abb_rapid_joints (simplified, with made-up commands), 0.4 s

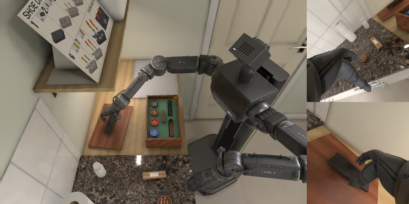R joints 95 29 -112 57 69 -60 73, 712 -279 65, 0 1 -100, 84 -55 0, 55, tips 13 6 105, 20 73 106, 5 73 106, -8 33 55, -18 33 50. L joints -15 119 16 124 92 -42 36, 469 284 190, 0 0 -100, -97 25 0, 81, tips 13 10 103, 18 -89 104, 3 -90 105, -11 -90 102, -24 -88 86. Torso joints 732. Base. Camera 744 470 1088, -25 -58 -78, -90 43 -3
T_ROB_R: MoveAbsJ [95.2,29.2,-112.3,57.5,68.7,-59.8,73.1], v10, fine, tool0;
T_ROB_R: g_MoveTo 54.6;
T_ROB_R: Set_thumb [12.6,5.7,104.7];
T_ROB_R: Set_index [20.5,72.8,105.7];
T_ROB_R: Set_middle [5.1,72.9,105.6];
T_ROB_R: Set_ring [-8.4,33.2,55.3];
T_ROB_R: Set_little [-18.1,33.0,49.9];
T_ROB_L: MoveAbsJ [-14.5,118.6,16.1,123.9,91.9,-42.3,35.7], v10, fine, tool0;
T_ROB_L: g_MoveTo 80.6;
T_ROB_L: Set_thumb [12.7,10.3,103.3];
T_ROB_L: Set_index [17.8,-89.0,104.3];
T_ROB_L: Set_middle [3.3,-89.5,105.3];
T_ROB_L: Set_ring [-10.6,-90.1,102.1];
T_ROB_L: Set_little [-23.7,-87.9,85.8];
Set_torso [732.2];
Set_base [0.0,0.0,0.0];

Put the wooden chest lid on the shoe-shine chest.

T_ROB_R: MoveAbsJ [94.5,28.6,-112.6,56.7,68.1,-59.7,73.9], v10, fine, tool0;
T_ROB_R: Set_thumb [12.8,5.5,104.7];
T_ROB_R: Set_index [20.4,73.2,105.7];
T_ROB_R: Set_middle [5.1,73.1,105.6];
T_ROB_R: Set_ring [-8.4,33.3,54.7];
T_ROB_R: Set_little [-18.0,33.1,50.0];
T_ROB_L: MoveAbsJ [-14.6,118.6,16.1,123.9,92.0,-42.3,35.7], v10, fine, tool0;
Set_base [0.0,0.1,0.0];
